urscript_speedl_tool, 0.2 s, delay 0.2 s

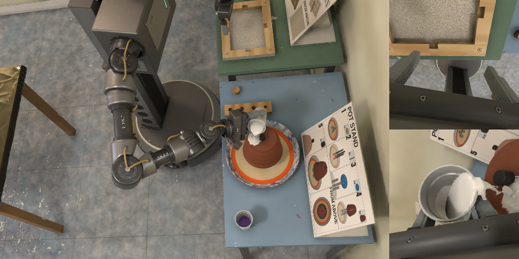R 37 1305 607, 91 28 30, -11 87 -48, 53. L -70 1335 1091, 0 100 0, -21 0 -98, 110. Camera 1549, -14 90 40, 99 16 0

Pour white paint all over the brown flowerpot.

speedl(in_tool([0.038, 0.002, 0.048, 0.05, 0.00, 0.05]), a=5) # right
rq_move(144) # right
speedl(in_tool([0.000, 0.000, 0.000, 0.00, 0.00, 0.00]), a=5) # left
rq_move(0) # left
